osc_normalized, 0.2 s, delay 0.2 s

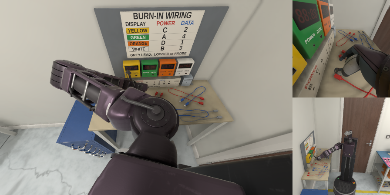R 185 -563 86, 0 -63 -78, -100 0 0, 15, tips 12 20 104, 13 59 106, 6 37 60, -9 34 54, -18 33 48. Base. Head -78 52. Camera 66 -76 605, 13 -60 -79, -98 -21 0

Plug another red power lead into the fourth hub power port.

[-0.272, 0.026, -0.008, 0.000, 0.001, -0.143, 0.62, 0.000, 0.000, 0.000, 0.000, 0.000, 0.000, 0.000, 0.000, 0.000, 0.000, 0.000, 0.000, 0.000, 0.000, 0.000, 0.000, 0.000, 0.000, 0.000, 0.000]
